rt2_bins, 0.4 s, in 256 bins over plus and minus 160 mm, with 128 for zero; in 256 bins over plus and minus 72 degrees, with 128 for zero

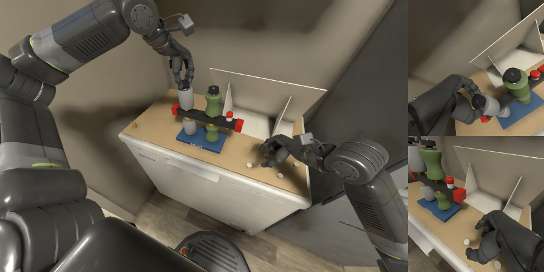R 421 -40 959, -13 49 -87, 97 26 0, 32, tips 16 15 124, 15 79 125, 6 43 74, -10 40 66, -22 39 59. L 488 284 1138, -1 1 -100, -100 6 1, 28, tips 16 -27 124, 24 -69 125, 7 -70 126, -10 -40 63, -21 -40 57. Base. Head 23 44. Camera 98 34 1356, 61 29 -74, 40 -92 -2

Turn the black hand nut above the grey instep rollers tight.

0 128 128 128 128 128 128 171 128 128 128 128 128 128 128 128 128 128 128 128 128 128 128 129 129 128 128 128 47 222 129 124 126 128 130 128 128 131 127 128 128 125 128 127 126 128 128 128 128 128
